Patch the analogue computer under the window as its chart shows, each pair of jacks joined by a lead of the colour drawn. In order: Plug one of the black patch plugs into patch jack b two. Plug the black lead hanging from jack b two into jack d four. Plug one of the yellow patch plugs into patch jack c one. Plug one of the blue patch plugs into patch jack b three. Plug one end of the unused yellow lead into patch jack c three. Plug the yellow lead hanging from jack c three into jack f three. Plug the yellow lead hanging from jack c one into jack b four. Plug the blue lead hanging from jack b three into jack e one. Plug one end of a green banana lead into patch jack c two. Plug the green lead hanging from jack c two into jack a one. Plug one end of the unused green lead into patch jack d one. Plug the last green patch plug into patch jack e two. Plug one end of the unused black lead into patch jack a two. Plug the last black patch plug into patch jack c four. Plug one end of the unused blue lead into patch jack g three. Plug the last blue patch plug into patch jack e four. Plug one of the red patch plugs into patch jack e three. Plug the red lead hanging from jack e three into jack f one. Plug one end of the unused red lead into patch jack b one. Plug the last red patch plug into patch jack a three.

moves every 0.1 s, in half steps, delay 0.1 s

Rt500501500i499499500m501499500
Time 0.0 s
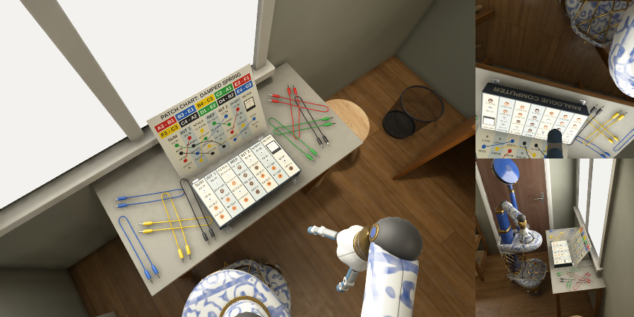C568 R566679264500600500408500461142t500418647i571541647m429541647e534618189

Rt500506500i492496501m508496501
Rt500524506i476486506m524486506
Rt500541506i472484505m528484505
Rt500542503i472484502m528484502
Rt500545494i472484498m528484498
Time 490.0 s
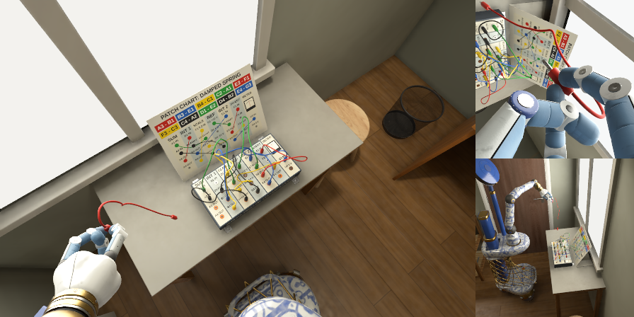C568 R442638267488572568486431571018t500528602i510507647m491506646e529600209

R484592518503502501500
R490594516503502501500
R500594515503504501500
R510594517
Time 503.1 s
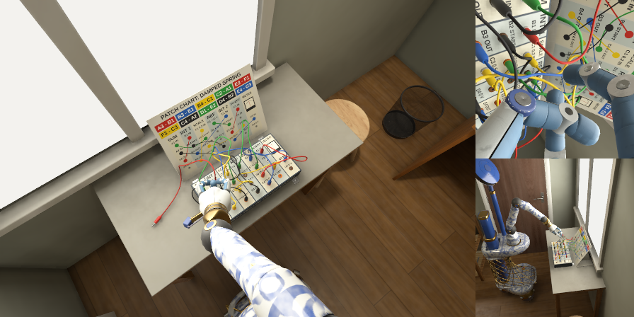C568 R485706312489573567493432573026t500528602i515509646m485509647e533604227

R493458499491504504500
R476444495481506511500
R452446491470510516500
R436450489463512519500e515508528
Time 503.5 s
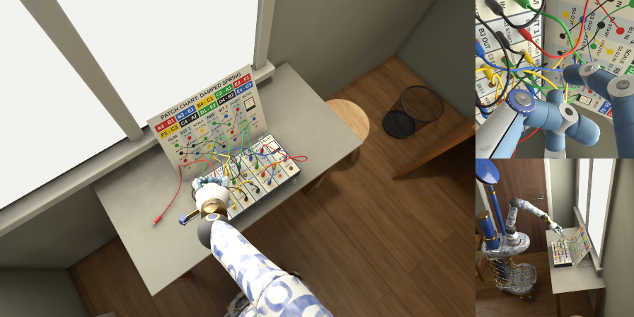C568 R482698311488578562498437578026t500528602i515509646m485509647e535602223

R416456485453514521500e508520558
R392462479443520525500e490538586
R373482476435524525500
R371510477431524522500
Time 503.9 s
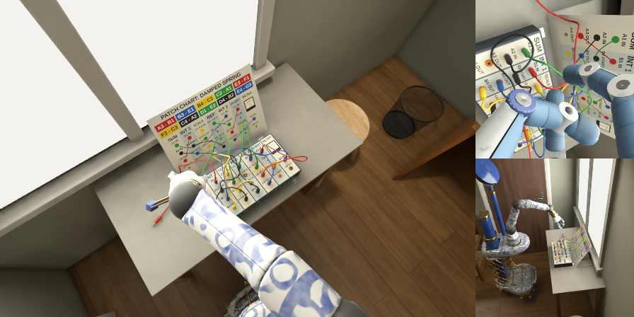C568 R460688306479593529519474595026t500528602i515509646m485509647e533610241

R399552484430526520500
R439600492430528516500
R474632501429526512500
R493644503429524508500
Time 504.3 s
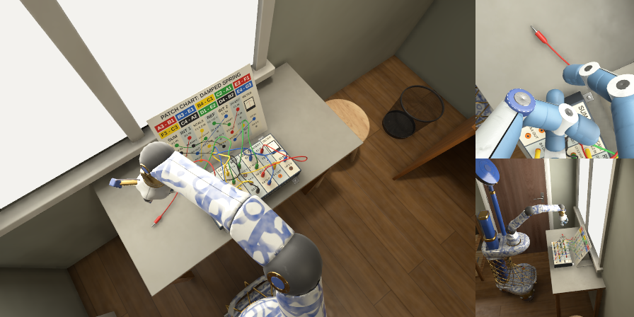C568 R441702301468593484537528588026t500528602i515509646m485509647e524633264

R501638502438522504500e490640579
R500626500454516501500e488628556
R498602495471508500500
R492568488487504501500
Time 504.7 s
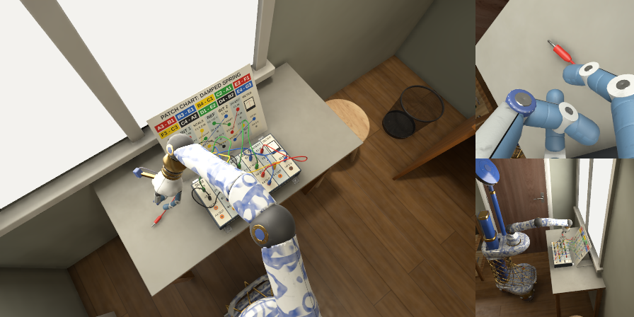C568 R441728301462580454547560565026t500528602i515509646m485509647e521656275

R492538488
hold
hold
hold
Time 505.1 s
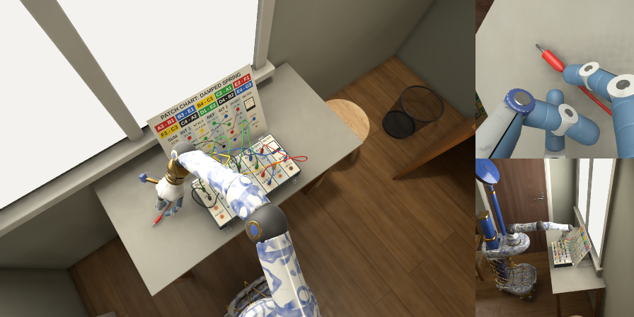C568 R439738299461577450548564561026t500528602i515509646m485509647e520663277

R500500500
R496502495
R488506488
R482510480
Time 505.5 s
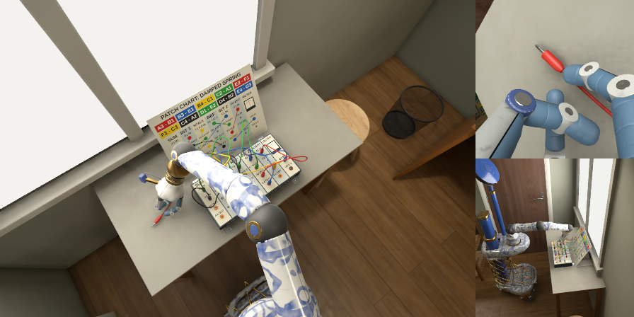C568 R439738298461577450548563561026t500528602i515509646m485509647e520663277

R480514476
R484518483
R491526489
R496530495
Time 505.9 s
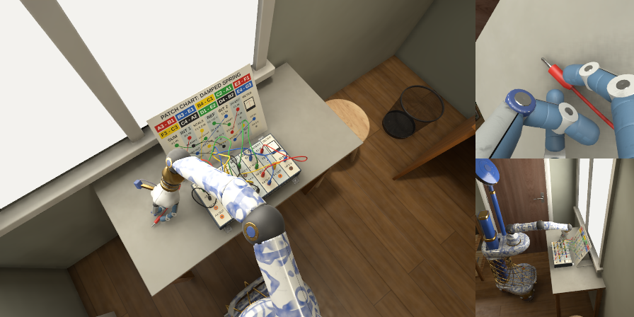C568 R435741294461577450548563561026t500528602i515509646m485509647e518663276

R499528498
R498526496i501503502m499504501
R498522496499498498500i503509504m498510503
Ri505516507m496519506
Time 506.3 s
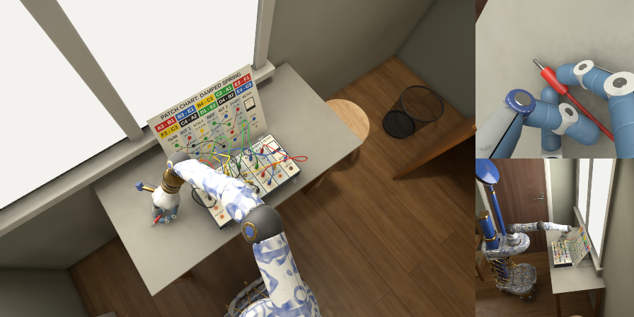C568 R435745294461577450547563561020t500528602i513502644m487501643e517666277

Ri505523506m495525506
Ri506528506m494529506
Ri509531506m492530506
Ri493501500m508501500
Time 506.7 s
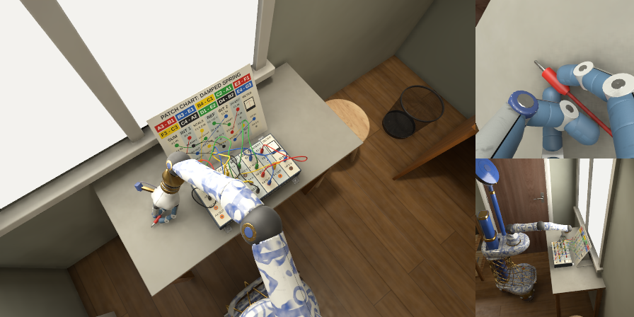C568 R435744294461577450547564561020t500528602i512505645m487505645e517665277

Ri479489487m521490487
hold
Rm519496489
Ri482501492m518501493
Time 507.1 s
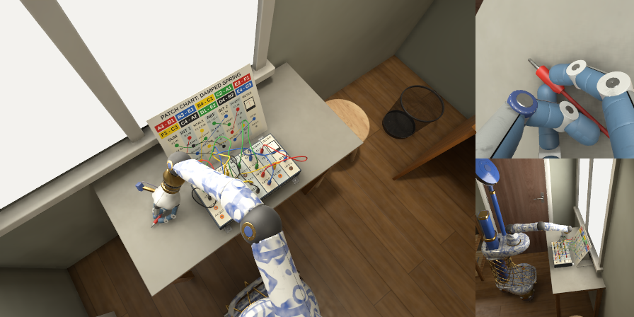C568 R435746294461577450547563561018t500528602i510496642m489496641e517666277

Rm517502493
hold
hold
Ri483502493
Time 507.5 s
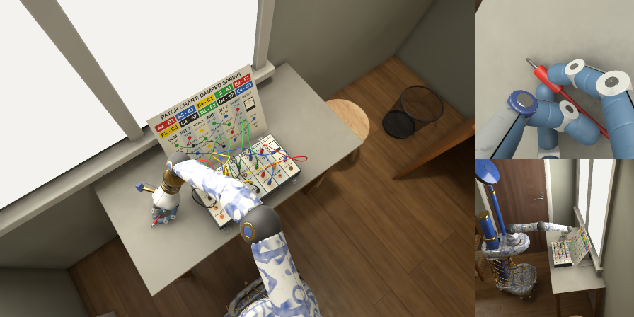C568 R435746294461577450547563561018t500528602i511495642m490496642e517666277

Rm517503494
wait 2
R498488496
R500462496502500499500
R519430498510500498500
R541410499520496495500i483498491m517499491e544400480
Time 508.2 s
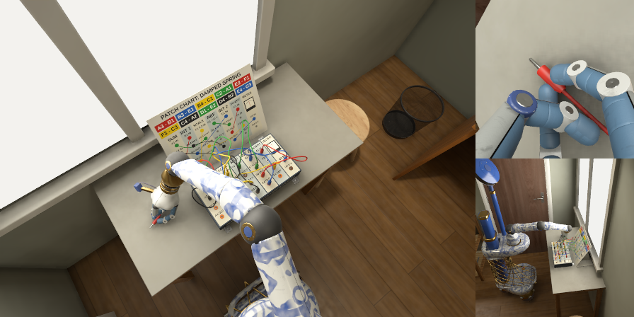C568 R435743294462578450547563562017t500528602i511498643m490499644e517663276

R561400499539492489500i483497490m518495490e550366456
R573398496556488484500i482495490m518494489
R578400493565486479500i482495489m519493488
R579400495567486474500
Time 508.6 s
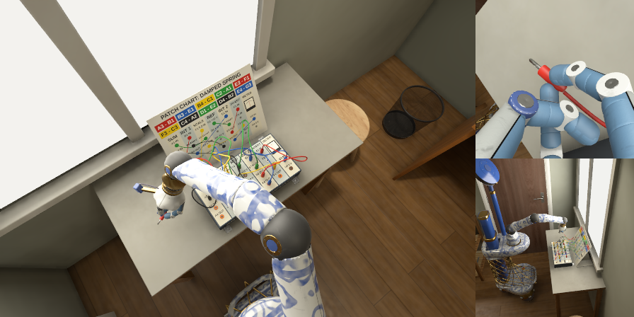C568 R447722294469591473548539579015t500528602i510497643m491499644e528634266

R580400497568484471500i482497490m519495489
R579402495567484470500
R581402494568484465500
R579412495567486463500
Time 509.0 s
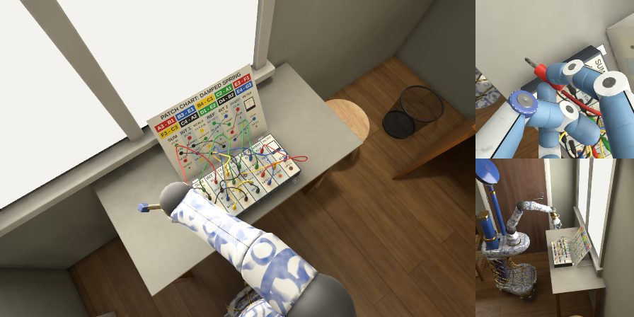C568 R465701294488597520540486591017t500528602i510494642m491496643e532608235

R578462498566488462500
R570520499563490461500
R539574500551492466500e469514534
R510608502538494476500e441536588
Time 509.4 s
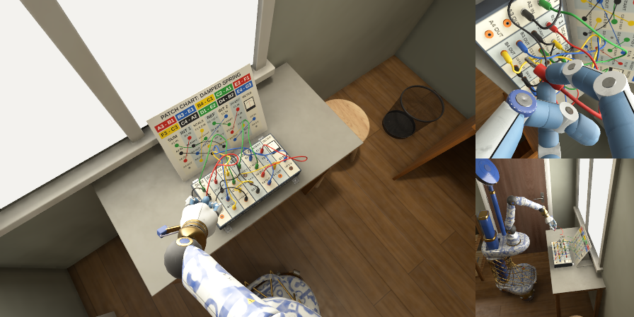C568 R484695295510573567519432571017t500528602i510494642m491496643e531601218

R496616511521496488500e432548603
R497604517
R504576523502498499500
R504546524
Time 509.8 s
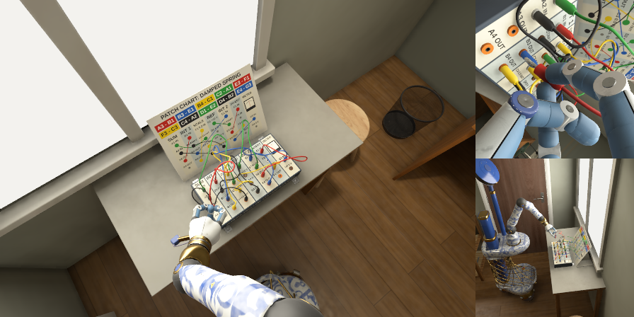C568 R485715297514563576512423562017t500528602i510494642m491496643e521609234

R505520515
hold
R500500500
hold
